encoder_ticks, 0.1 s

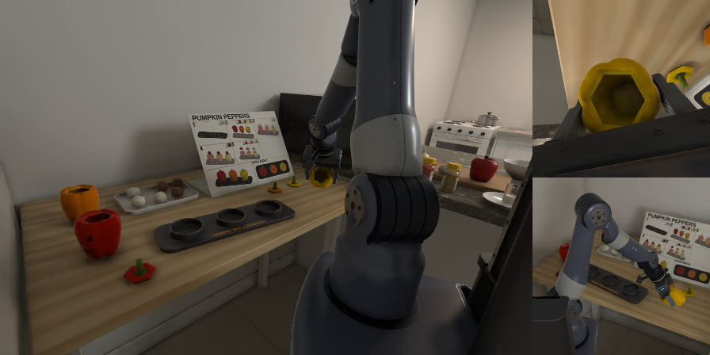R joints 63 27 108 -34 21 55, 225 -426 947, 2 -49 -87, 100 4 0, 79. Torso joints 508. Base. Camera 117 431 1237, 32 -89 -33, -93 -35 5
2766,2356,3277,1657,2289,2668,79,508,0,0,2048

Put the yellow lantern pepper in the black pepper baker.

2787,2340,3271,1910,2301,2289,72,508,0,0,2048
